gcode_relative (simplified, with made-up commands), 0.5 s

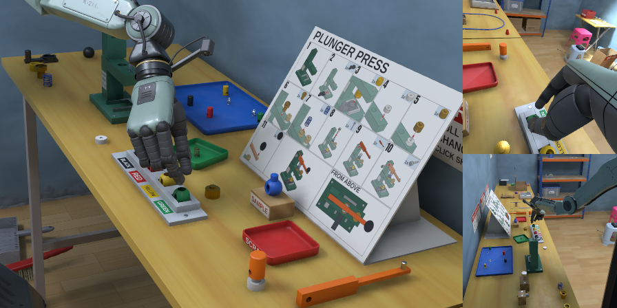R 106 -760 72, 16 -35 -92, -91 -42 0, 8, tips 19 37 149, 21 76 150, 8 52 89, -14 49 79. Camera -740 -1565 623, 71 58 -40, 65 -75 6

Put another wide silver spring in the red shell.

G91 G1 X23.6 Y18.4 Z55.2 A-14.9 B-6.6 C2.5 S8.4
